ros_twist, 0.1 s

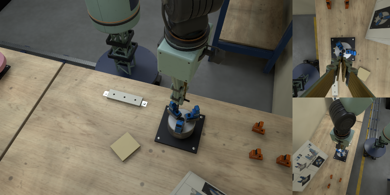R 524 -627 193, 0 0 -100, -16 -99 0, 4. Camera 582 -992 778, -22 48 -85, 95 32 -6

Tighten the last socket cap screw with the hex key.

twist: {linear: {x: -0.001, y: -0.001, z: 0.000}, angular: {x: 0.00, y: -0.01, z: -1.54}}
gripper: {position: 0.000}
